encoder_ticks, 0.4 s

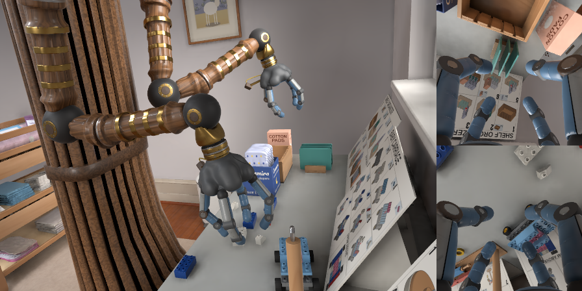R joints 10 -16 -10 115 -2 -85 -10, 505 -218 122, 22 1 -98, 96 16 22, 76, tips 0 -48 179, 48 0 179, 0 47 179, -48 0 179. L joints 93 -23 -55 130 -12 -97 -72, 499 419 266, 28 14 -95, -88 42 -20, 80, tips 0 50 179, 50 0 179, 0 -50 179, -50 0 179. Torso joints 575. Camera 752 -835 526, -40 87 -29, 92 38 -13
2162,1865,1933,3356,2027,1083,1936,76,0,-48,179,48,0,179,0,47,179,-48,0,179,3110,1785,1426,3533,1910,943,1233,80,0,50,179,50,0,179,0,-50,179,-50,0,179,575

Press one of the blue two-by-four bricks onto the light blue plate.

2141,1686,1995,3449,2034,1205,1936,76,0,-48,179,48,0,179,0,48,179,-48,0,179,3111,1787,1423,3532,1910,944,1235,80,0,50,179,50,0,179,0,-49,179,-49,0,179,574
